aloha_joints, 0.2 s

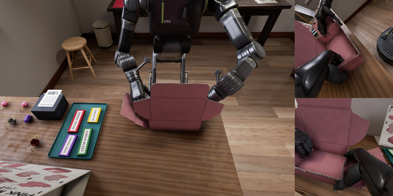R joints 13 18 -12 116 30 -66 36, 485 -113 838, 14 55 -82, 99 -6 13, 96, tips 15 -10 124, 23 101 126, 2 106 125, -12 98 121, -28 97 106. L joints 58 27 -54 78 80 -80 -52, 513 107 812, 0 11 -99, -1 99 11, 13, tips 16 -35 122, 21 -62 124, 4 -64 124, -12 -66 121, -28 -66 109. Torso joints 266. Base. Camera 1008 -70 1454, -67 -8 -74, -7 100 -4
[1.018, 0.478, -0.937, 1.357, 1.392, -1.393, -0.916, 0.13, 0.016, -0.035, 0.122, 0.021, -0.062, 0.124, 0.004, -0.064, 0.124, -0.012, -0.066, 0.121, -0.028, -0.066, 0.109, 0.233, 0.315, -0.218, 2.030, 0.521, -1.153, 0.625, 1.00, 0.015, -0.010, 0.124, 0.023, 0.101, 0.126, 0.002, 0.106, 0.125, -0.012, 0.098, 0.121, -0.028, 0.097, 0.106, 0.266, 0.000, 0.000, 0.000]

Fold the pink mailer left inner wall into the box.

[0.982, 0.497, -0.893, 1.351, 1.449, -1.363, -0.972, 0.00, 0.017, -0.049, 0.117, 0.021, -0.054, 0.122, 0.004, -0.061, 0.123, -0.012, -0.064, 0.120, -0.027, -0.063, 0.109, 0.235, 0.314, -0.219, 2.027, 0.523, -1.156, 0.626, 0.99, 0.016, -0.008, 0.124, 0.021, 0.102, 0.125, 0.004, 0.104, 0.125, -0.012, 0.098, 0.121, -0.028, 0.099, 0.105, 0.266, 0.000, 0.000, 0.000]
